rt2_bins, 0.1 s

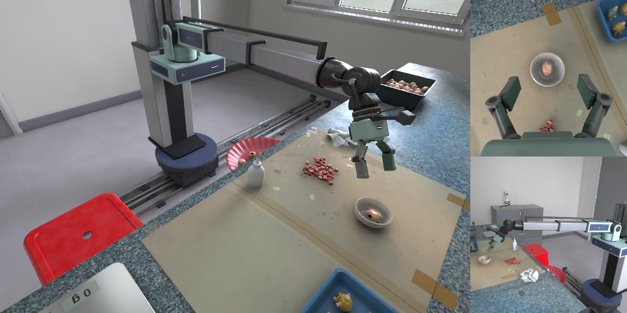R 1153 -202 130, 58 -27 -77, -33 -94 9, 88. Base. Camera 1220 -784 520, -54 57 -61, 70 71 4

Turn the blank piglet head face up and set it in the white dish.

0 128 128 129 128 128 128 1 128 128 128
